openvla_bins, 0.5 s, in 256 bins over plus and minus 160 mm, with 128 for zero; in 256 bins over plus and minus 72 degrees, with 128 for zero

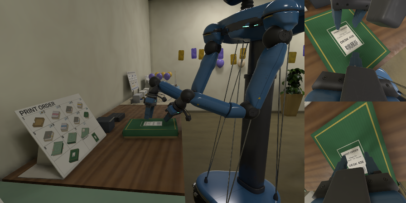R -25 97 1085, -18 98 10, 32 -3 95, 55. L 86 107 1029, -44 60 67, 76 -15 64, 0. Base. Camera 395, -4 -98 -19

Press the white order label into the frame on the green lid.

120 137 119 139 107 109 239 129 139 148 128 128 128 0 128 128 128
